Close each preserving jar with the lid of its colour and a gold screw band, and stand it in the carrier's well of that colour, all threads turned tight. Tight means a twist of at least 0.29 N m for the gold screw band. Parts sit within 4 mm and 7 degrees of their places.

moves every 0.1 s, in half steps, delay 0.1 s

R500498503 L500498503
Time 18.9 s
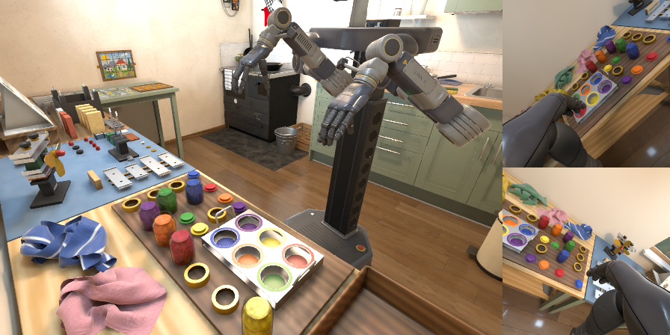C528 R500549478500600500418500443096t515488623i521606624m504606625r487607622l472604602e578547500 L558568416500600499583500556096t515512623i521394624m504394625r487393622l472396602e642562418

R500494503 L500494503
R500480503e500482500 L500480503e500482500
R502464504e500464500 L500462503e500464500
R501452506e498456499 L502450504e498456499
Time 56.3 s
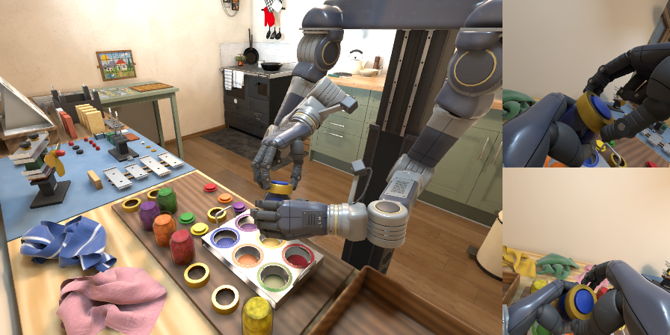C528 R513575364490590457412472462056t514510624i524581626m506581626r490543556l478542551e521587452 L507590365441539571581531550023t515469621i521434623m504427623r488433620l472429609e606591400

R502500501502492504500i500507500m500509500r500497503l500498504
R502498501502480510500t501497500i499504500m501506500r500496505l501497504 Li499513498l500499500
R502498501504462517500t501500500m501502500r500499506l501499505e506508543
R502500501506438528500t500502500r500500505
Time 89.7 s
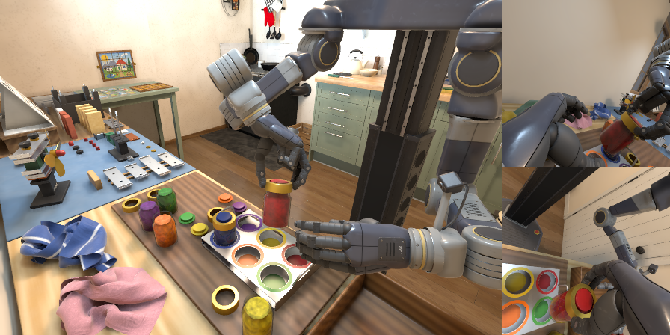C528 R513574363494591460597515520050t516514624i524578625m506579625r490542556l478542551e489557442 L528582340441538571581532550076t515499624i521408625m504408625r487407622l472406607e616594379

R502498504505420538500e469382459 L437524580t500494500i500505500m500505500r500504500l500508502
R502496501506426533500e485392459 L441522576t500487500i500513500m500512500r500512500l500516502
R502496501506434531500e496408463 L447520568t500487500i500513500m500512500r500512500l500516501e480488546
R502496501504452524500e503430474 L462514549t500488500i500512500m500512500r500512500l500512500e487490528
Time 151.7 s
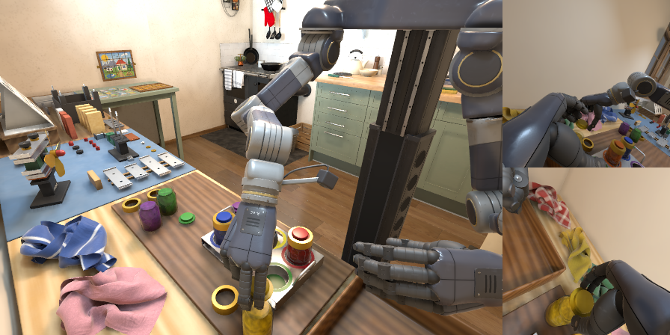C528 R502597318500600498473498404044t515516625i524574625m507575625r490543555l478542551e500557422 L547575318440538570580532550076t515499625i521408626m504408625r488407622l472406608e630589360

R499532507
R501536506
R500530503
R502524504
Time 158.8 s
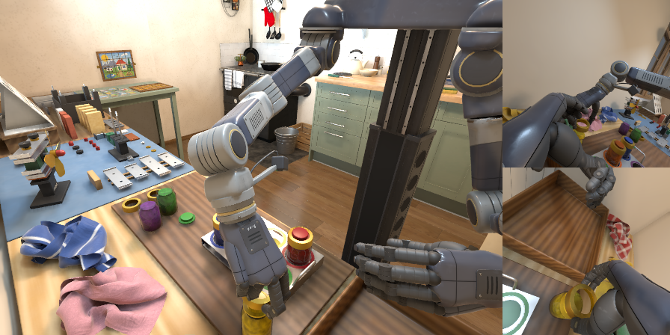C528 R503597318491599512558515420050t515514624i523579625m506578625r490543556l478541551e508540405 L547575317440538570580532550076t515499625i521408626m504408625r488407622l472406608e630589360

hold
hold
R501510506
R501522506
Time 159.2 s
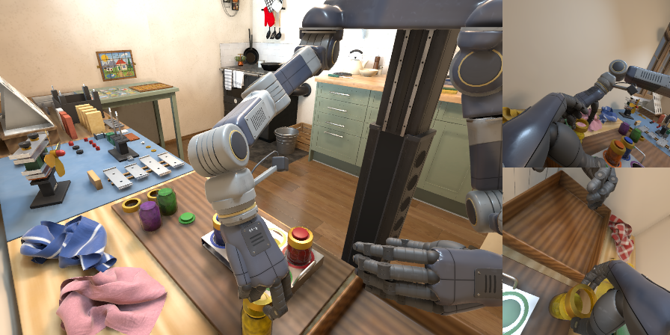C528 R502598318491599512558515420050t515514624i523579625m506578625r490543556l478541551e508540405 L547575318440538570580532550076t515499625i521408626m504408625r488407622l472406608e630589360

R501526506499500502500
R501522506
R499518504
R500514503
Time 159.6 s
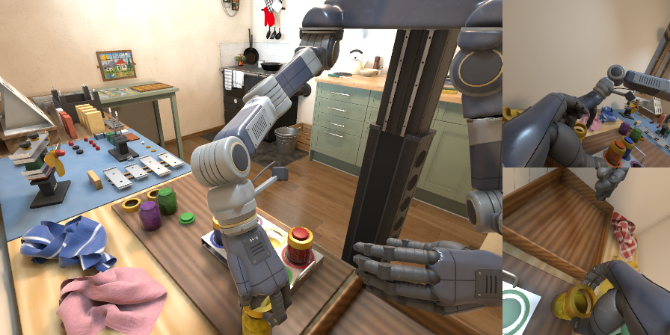C528 R502603318490599512558515420050t515514624i523579625m506578625r490543556l478541551e509542405 L547575318440538570580532550076t515499625i521408626m504408625r488407622l472406608e630589360

R498508509
R495504512498500499500
R494502513492500494500
R497502510485500490500
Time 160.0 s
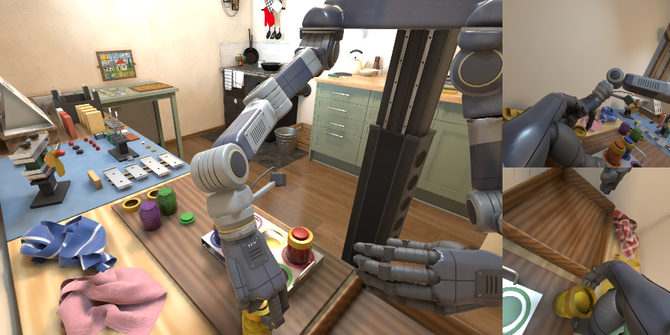C528 R502605319491599512558515420050t515514624i523579625m506578625r490543556l478541551e509543405 L547575317440538570580532550076t515499625i521408626m504408625r488407622l472406608e630589360

R497504510482500488500
R498504509483500486500
R499504504489500491500
R502506501
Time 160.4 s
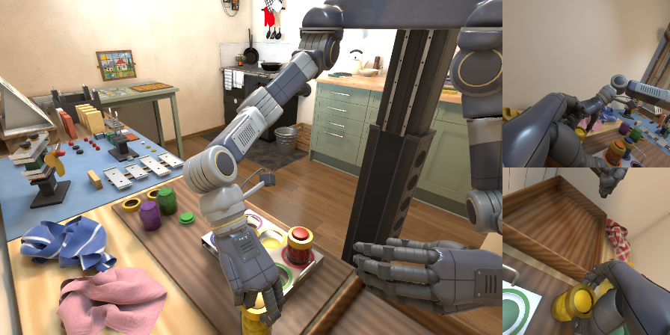C528 R501607319501600499559499419050t515514624i523579625m506578625r490543556l478541551e504551413 L547575318440538570580532550076t515499625i521408626m504408625r488407622l472406608e630589360

hold
R503502503
hold
hold
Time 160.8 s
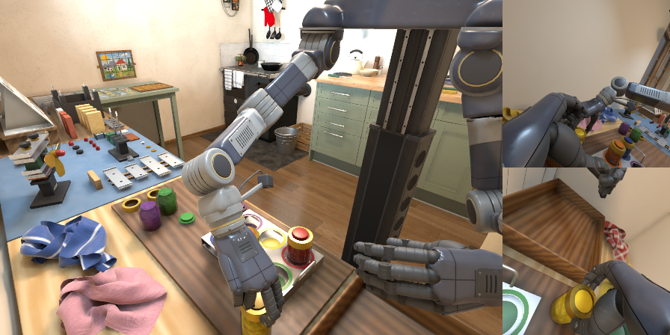C528 R501607319501600498559498419050t515513624i523578625m506577625r490543556l478541551e505551413 L547575318440538570580532550076t515499625i521408626m504408625r488407622l472406608e630589360

R503502503500502500500
R503504503500504500500
R500504503501514498500
R499506504503542500500
R499508504502570501500
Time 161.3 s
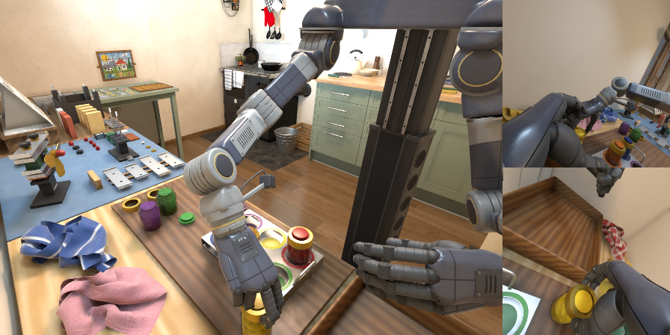C528 R501607319501600499551498414050t514513624i524578625m506577625r490543556l478541551e503554416 L547575318440538570580532550076t515499625i521408626m504408625r488407622l472406608e630589360

R501508506500584500500
R501508506500588500500
R502508504500588500500
R502508504500586500500
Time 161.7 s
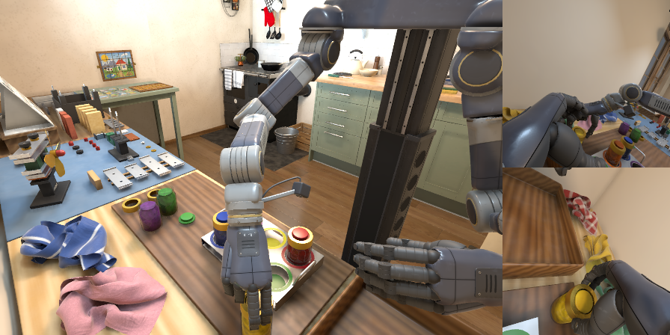C528 R501607319500600498492498400050t514513624i524578625m506578625r490543556l478541551e502561424 L547575318440538570580532550076t515499625i521408626m504408625r488407622l472406608e630589360

R502508504500586500500
R502510504502588501500
R502508504502588501500
R502508504502588501500
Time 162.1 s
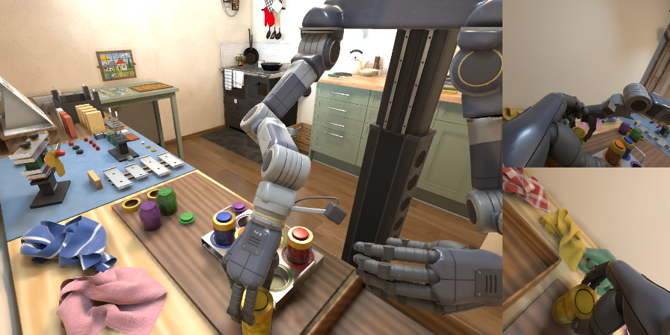C528 R501607319499600499433498426050t513513624i524578625m506578625r490543556l478541551e509561417 L547575318440538570580532550076t515499625i521408626m504408625r488407622l472406608e630589360

R502508504500588500500
R502508504500582500500
R502506504502552501500
hold
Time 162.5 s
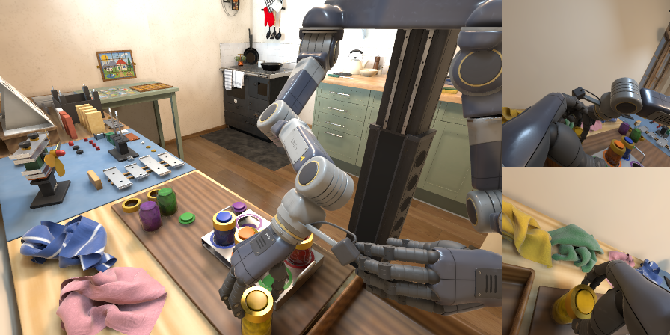C528 R501607319498600499403498477050t513513624i523578625m506578625r490543556l478541551e521555404 L547575318440538570580532550076t515499625i521408626m504408625r488407622l472406608e630589360

R501506506
hold
Rt506536491m500483496
R501496506
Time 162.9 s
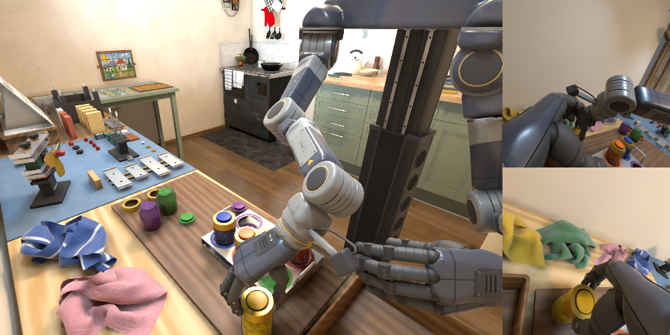C528 R501607319498600499402498480050t513513624i524578625m506577625r490543556l478541551e521554404 L547575318440538570580532550076t515499625i521408626m504408625r488407622l472406608e630589360

R502484507500498500500
R504466514500484500500
R507448526499468502500
R511442543500452500500e436526562
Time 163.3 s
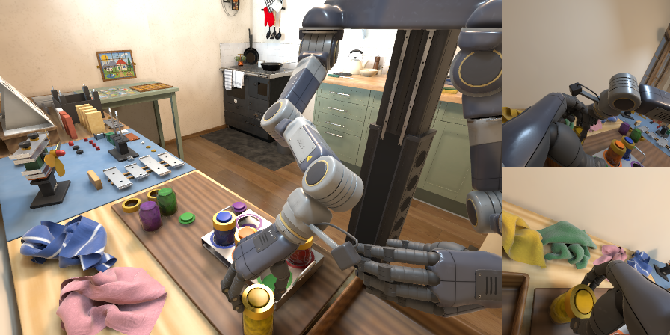C528 R502603321498600500404498472050t516513624i524578625m506577625r490543556l478541551e515558409 L547575317440538571580532550076t515499625i521408626m504408625r488407622l472406608e630589360

R515436551500436500500e433526572
R517434558500424500500e438526581
R519432562500418500500e446520582
R522432565500416500500e449510578
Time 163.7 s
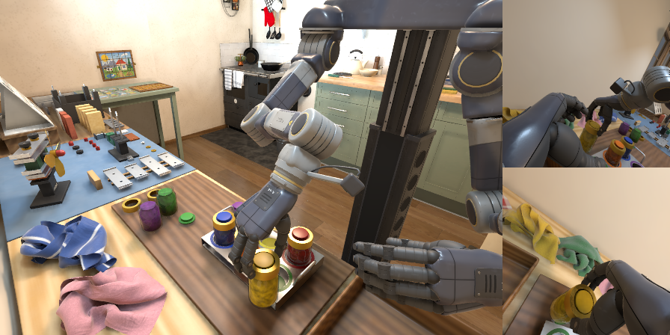C528 R505590332498600499430498429050t516513624i523578625m506577625r490543556l478541551e502563427 L547575318440538570580532550076t515499625i521408626m504408625r488407622l472406608e630589360

R522432565501414498500e456500570
R519436565501412498500e462492559
R519442562498414499500e467488550
R517456555498414499500
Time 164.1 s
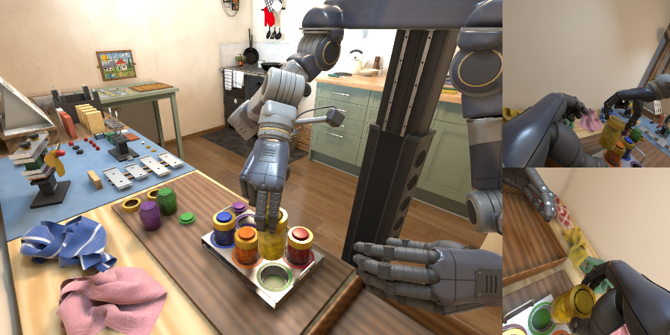C528 R509577346499600499488498401050t516513624i523578625m506577625r490543556l478541551e493563440 L547575318440538570580532550076t515499625i521408626m504408625r488407622l472406608e630589360

R513470544498414499500t502536491m500484495
R509482530494414501500
R505492522489414504500
R505496519486414507500
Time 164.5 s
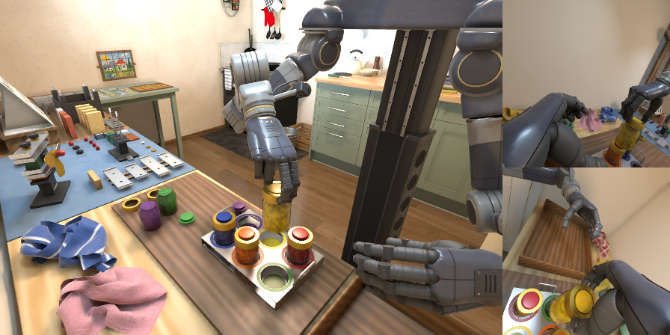C528 R512572355499600495551496414050t515513624i523578625m506577625r490543556l478541551e491561444 L547575318440538570580532550076t515499625i521408626m504408625r488407622l472406608e630589360

R505498519484414510500
R505500522482414516500 L494502511
R507500524479416519500e490478487 L485504521
R507500524481416523500e489474485 L470510540
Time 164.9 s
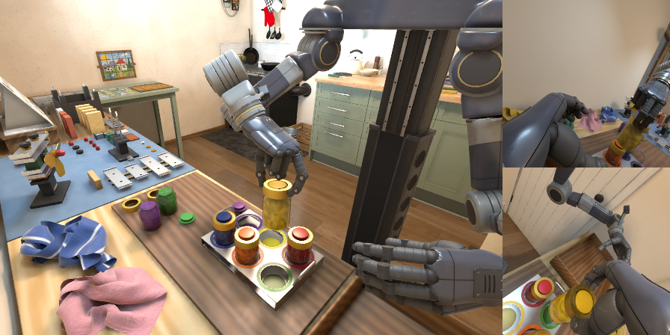C528 R512572358497598481593496464050t515513624i524578625m506577625r490543556l478541551e489557441 L546575319440538571580532550076t515499625i521408626m504408625r488407622l472406608e629590361

R505504525482418529500e491474482 L455516559
R505504522483418530500e492472481 L440522573
R505504519486420533500e482450480 L434524580498500499500
R504502517492420535500e470418483 L433524582
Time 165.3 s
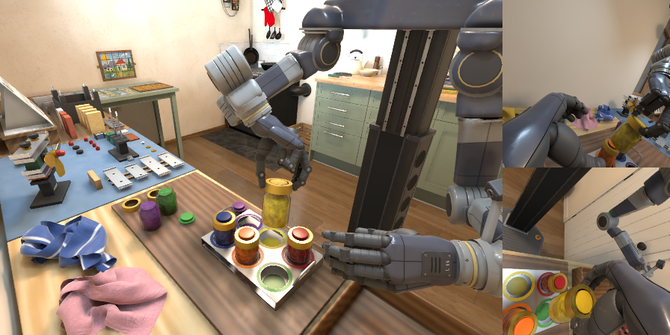C528 R514573362494594465596516525050t515513624i524578625m506577625r490543556l478541551e486550438 L534579332440538571580532550076t515499625i521408626m504408625r488407622l472406608e620593374

R503502513496422536500e470402483 L434524583
R502500507499424536500e483400470 L434524583
R502498504505424535500e498402462 L434524583t500499500i500502500m500502500r500502500l500502501e468494561
R502496504507428532500e507420459 L439522577t500491500i500510500m500511500r500510500l501510502e484490549
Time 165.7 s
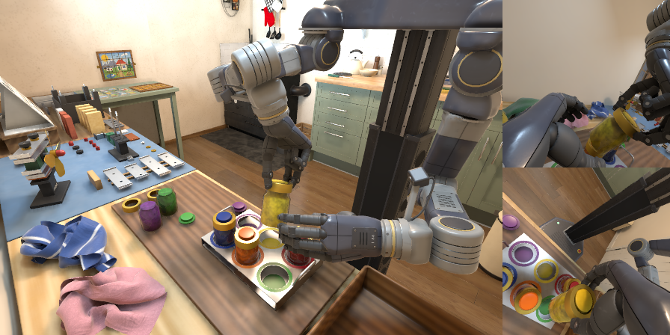C528 R514574364491591459558538572050t515513624i524578625m506577625r490543556l478541551e482528432 L519585350441539570580532550076t515499625i521408626m504408625r488407622l472406608e610593391

R503496503507436529500e512430466 L446522569500502497500t500490500i500511500m500512500r500511500l500511501e487490538
R504496501504452524500e512446476 L460516552t500490500i500511500m500512500r500511500l500513500e490494525
R502496501501470514500 L475510534t500491500i500511500m500512500r500512500l500510500e496496515
R502498501501486506500 L489504517t499491500i500512500m500512500r500512500l500512500e501498506
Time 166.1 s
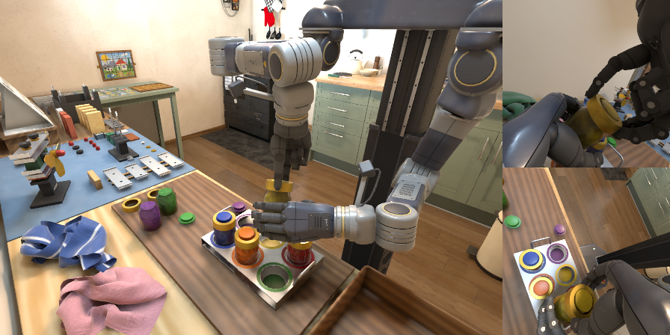C528 R514574364491591459514542590050t515513624i524578625m506577625r490543556l478541551e485517426 L508590363442539571581531549054t516489625i521420626m504421626r488419622l472420609e607591398

R502498501500496503500 L498500506t499491500i500513500m500512500r500512500l500513500e501500498
Lt500490500i500510500m500511500r500512500l500511500e501502498
Lt500489500i500498500m500506500r500506500l500505500
Lt500497499i500503499m500501499r500507500l500504500
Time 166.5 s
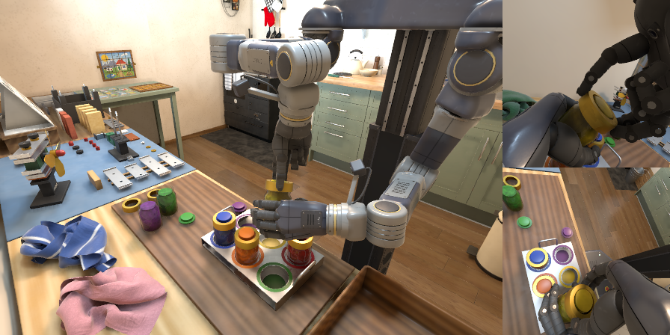C528 R514574364491591459509541591050t515513624i524578625m506577625r490543556l478541551e485517426 L507590364442540571581531549031t515480625i521432626m504435626r488434622l472435609e607591398

Lt501485496i500511497m500502498
Lt503475491i499521494m500505497r500505498
Lt503468489i499519494m500507497r500506498
Lt503472490r501506498
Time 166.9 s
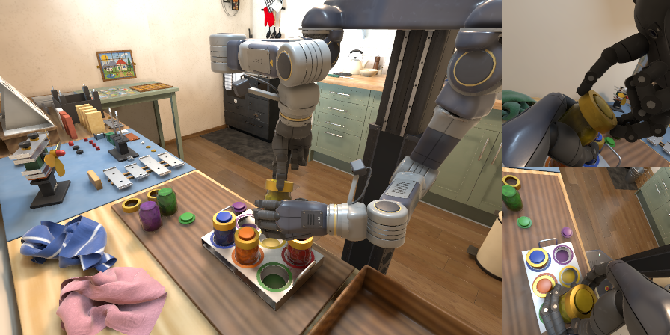C528 R514574364491591459510541590050t515513624i524578625m506577625r490543556l478541551e485517426 L507590364442540571581531549020t516473623i521438623m504439623r487439621l472437609e607591398

Lt502475492i500512497r501504499
Lr501504499
hold
R500498503
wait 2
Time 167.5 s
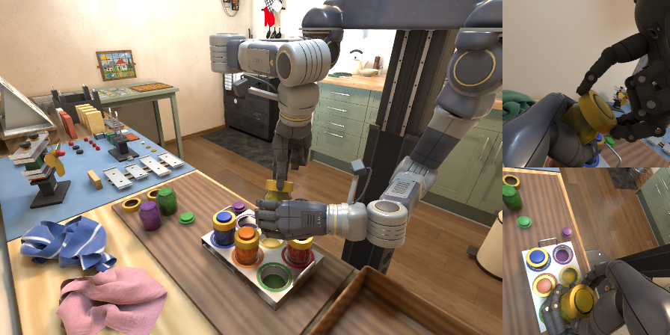C528 R514574364491591459510542590050t515513624i523578625m506577625r490543556l478541551e485517426 L507590364442539571581531550017t515473622i521439623m504443622r488440621l472437609e607591398

R500498503498516493500
R500498503496536483500
R500498503494558472500e482524534
R500498503492576462500
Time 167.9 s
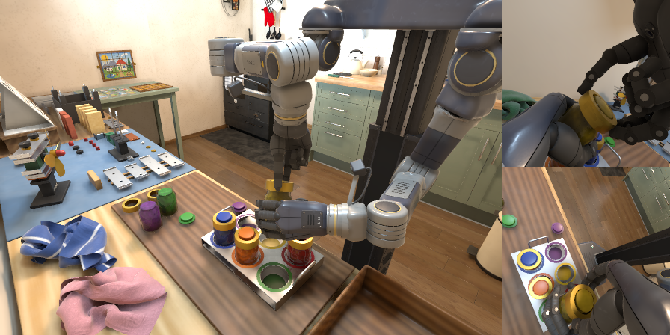C528 R514574364491591459537541583050t513513624i524578625m506578625r490543556l478541551e483520430 L507590364442539571581531549017t515473622i521439623m504443622r488440621l472437609e607591398

R500498503492586460500
R500498503490588458500e480552569
R502498501490588458500
R502498501490588458500e490556582
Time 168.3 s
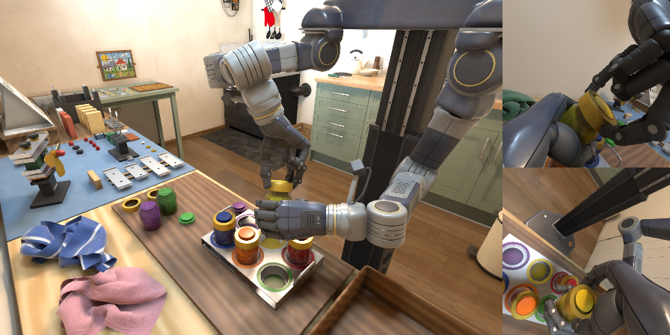C528 R514574364492590458590525537050t513513624i524578625m506578625r490543556l478541551e478532445 L507590364442540571581531549017t515473622i521439623m504443622r488440621l472437609e607591398

R502498501490588458500
R500498503490588458500e506558588
R500498503490588458500
R502498501490588458500e520552586
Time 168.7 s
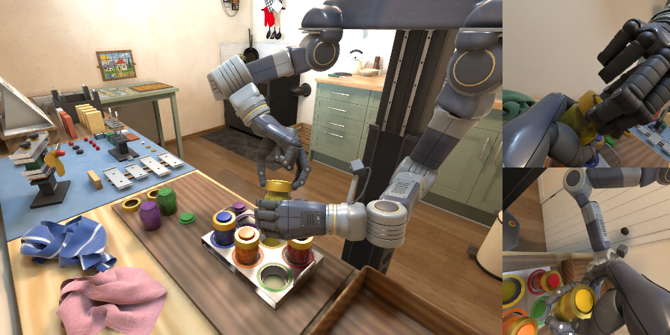C528 R514574364493590457596494472050t513513624i524578625m506578625r490543556l478541551e479544464 L507590364442540571582531549017t515473622i521439623m504443622r488440621l472437609e607591398

R502498501492586460500t506535491m499482494
R500500503492584462500 Li499512497r500505498
R502500501492582462500
R503500503491578464500
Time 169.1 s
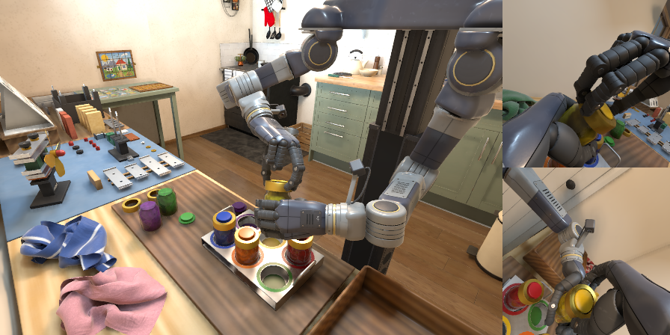C528 R513574364492590457554467423050t515513624i523578625m506577625r490543556l478541551e485554478 L507590365442540571582531549018t515473622i521438623m504443622r488441620l472437609e607591398

R504500501492576465500e568594515
R504498501492576465500 Lr500503499
R504498501492580465500
R504498501492584462500
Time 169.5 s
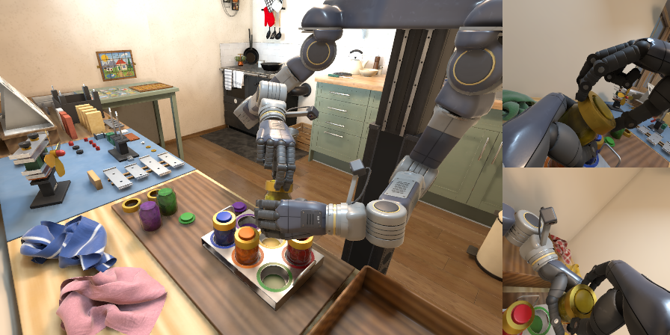C528 R513574364491589455493455411050t516513624i523578625m505577625r490543556l478541551e505577477 L507590365442540571581531549018t514473622i521439623m504443622r488441620l472437609e607591398

R504498501492586460500e610578432
R503498503492586460500
R503498503493584461500e527516419
R503498503494572467500t502536491m500484495
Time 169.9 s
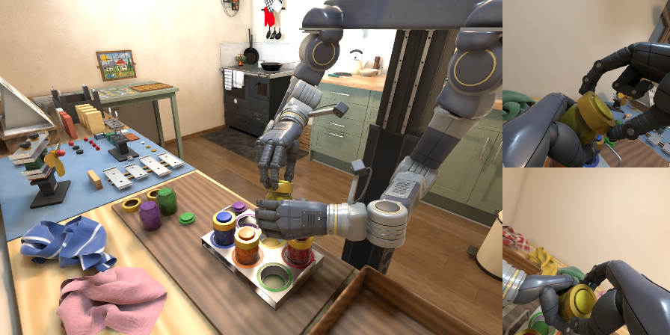C528 R513575364490589456430462439050t516513624i523578625m505577625r490543556l478541551e521588462 L507590364442540571581531549018t514473622i521439623m504443622r487441620l472437609e607591398

R503498503495556475500
R503498503497532487500
R505496504
hold
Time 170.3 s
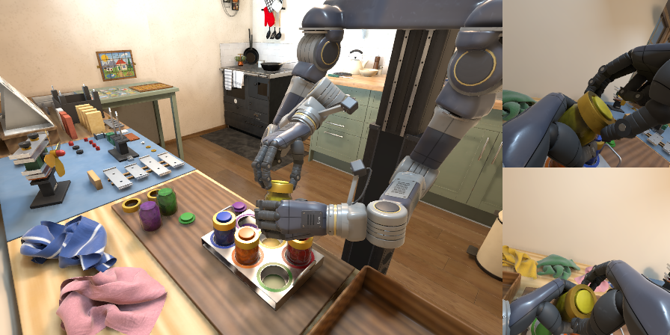C528 R513575364489589456413470461050t515513624i523578625m506577625r490543556l478541551e520587453 L507590364442540571581531549018t514473622i521439623m504443622r487441620l472437609e607591398

hold
R502498501501502498500t502527495i499486498m500487497
R502500501t501509499i500495499m500496499
R503500503500502497500t500499500i500501500m500501500
